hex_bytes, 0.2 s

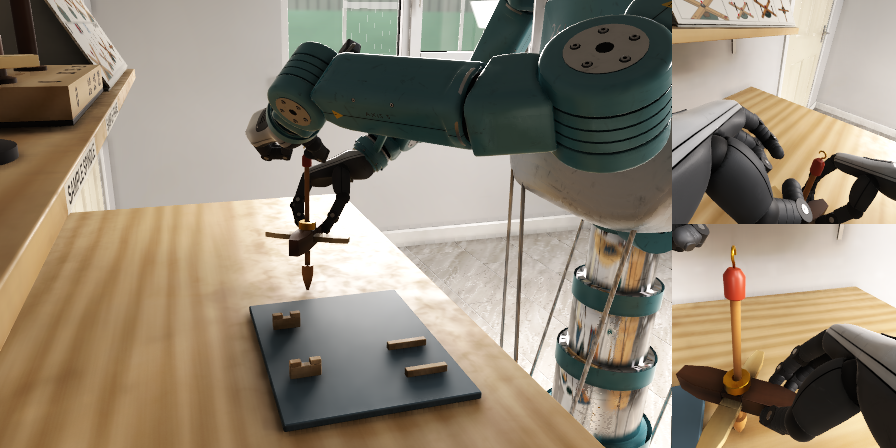R -31 299 868, -20 77 -60, -94 2 34, 19, tips 15 29 124, 23 63 126, 6 63 125. L -50 177 797, 34 65 68, 90 0 -44, 15, tips 18 -26 106, 17 -68 107, 7 -44 74. Base. Camera 388, 0 33 95, 100 -1 0

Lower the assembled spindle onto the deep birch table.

800800800800800800F3F8008008008008008008008008007FF7FF7FB800800800D72800800800800800800800800800800800800
